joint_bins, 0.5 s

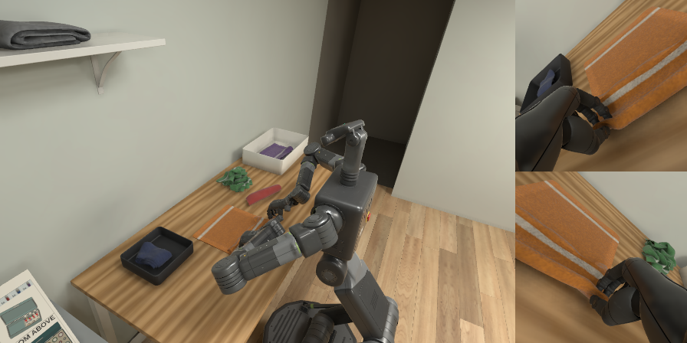R joints 81 41 -116 139 20 -87 109, 338 -123 57, 6 0 -100, 100 1 6, 2, tips 22 44 121, 22 62 125, 4 60 125, -12 55 122, -27 57 109. L joints 62 46 -97 139 15 -92 96, 334 130 56, 6 0 -100, -100 -1 -6, 2, tips 17 -43 122, 28 -60 126, 4 -60 126, -13 -53 122, -27 -55 109. Torso joints 308. Base. Camera -153 1007 1052, 41 -76 -50, -87 -50 5

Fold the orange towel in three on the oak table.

161 135 154 114 189 144 97 0 129 129 127 128 128 128 128 126 127 128 127 128 128 127 128 160 129 159 114 191 132 103 0 128 127 128 128 129 128 128 128 128 128 128 128 128 128 128 129 128 128 128
